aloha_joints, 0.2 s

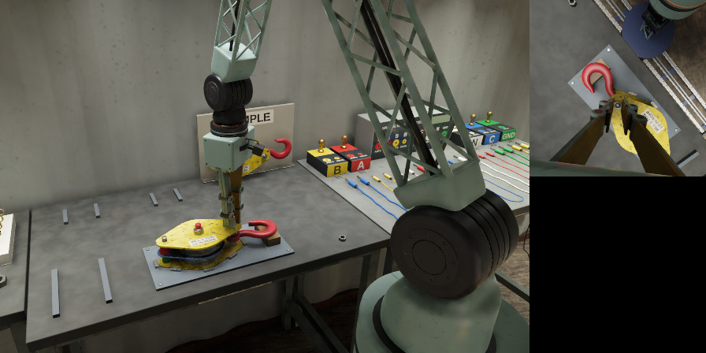R joints 73 30 130 0 20 156, 190 -540 99, 0 0 -100, 75 66 0, 19. Torso joints 147. Camera 520 376 694, -38 -82 -44, -91 42 1
[1.282, 0.522, 2.276, -0.005, 0.344, 2.716, 0.11, 0.147]

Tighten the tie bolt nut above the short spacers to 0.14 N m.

[1.283, 0.520, 2.277, -0.001, 0.343, 2.721, 0.19, 0.147]
